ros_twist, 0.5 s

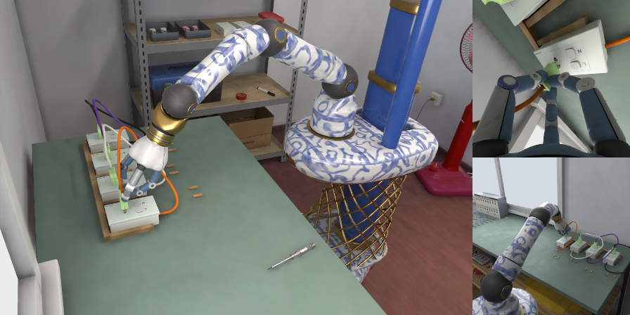R 763 186 90, 52 1 -86, -44 86 -25, 8, tips 0 -15 146, 3 2 141, -15 9 147. Base. Camera 861 966 686, -36 -76 -54, -92 40 5

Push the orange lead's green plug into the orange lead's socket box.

twist: {linear: {x: 0.000, y: 0.001, z: 0.013}, angular: {x: 0.00, y: 0.00, z: 0.00}}
gripper: {position: 0.000}
thumb: {thumb_x: 0.000, thumb_y: 0.000, thumb_z: 0.000}
index: {index_x: -0.002, index_y: -0.001, index_z: -0.001}
middle: {middle_x: 0.002, middle_y: -0.001, middle_z: -0.002}
cmd_vel: {linear: {x: 0.000, y: 0.000}, angular: {z: 0.000}}
